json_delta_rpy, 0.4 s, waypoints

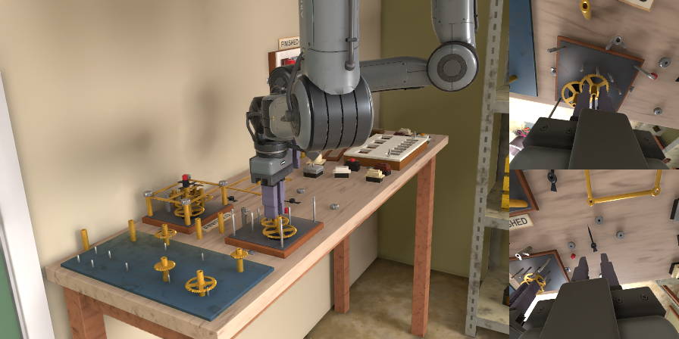R 360 -188 89, 0 0 -100, 1 -100 0, 26. L 289 1 52, 0 0 -100, 7 -100 0, 18. Base. Camera -260 836 455, 55 -78 -30, -82 -56 -6

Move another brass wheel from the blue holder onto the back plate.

{"left": {"position": {"x": -0.1, "y": 0.1, "z": 46.0}, "rotation": {"roll": 0.0, "pitch": -0.1, "yaw": 0.0}}}
